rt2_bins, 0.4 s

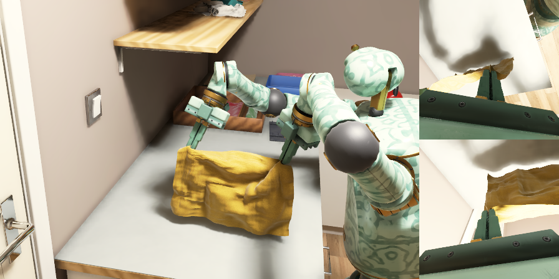R 614 114 241, 34 38 -86, -94 16 -30, 2. L 360 140 243, 27 -16 -95, -70 65 -31, 2. Base. Camera 359 1218 740, 17 -90 -39, -98 -20 3

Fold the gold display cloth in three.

0 128 114 109 116 132 138 248 126 102 109 119 142 137 248 128 128 128
